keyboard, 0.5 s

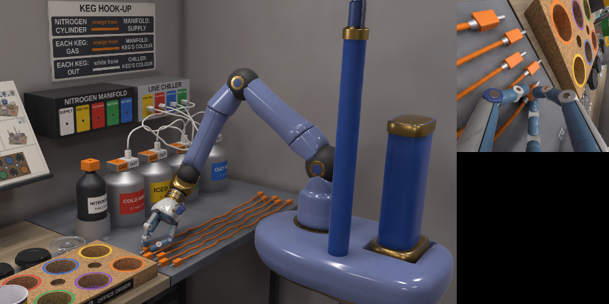R -216 680 1481, -42 69 -59, -90 -37 22, 10, tips 0 -15 146, 7 4 143, -13 9 146. Base. Camera 702, 1 26 97, 100 -2 0

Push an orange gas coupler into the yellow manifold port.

> r35 w1 x10 index -1 -1 -1 middle 1 -1 -1
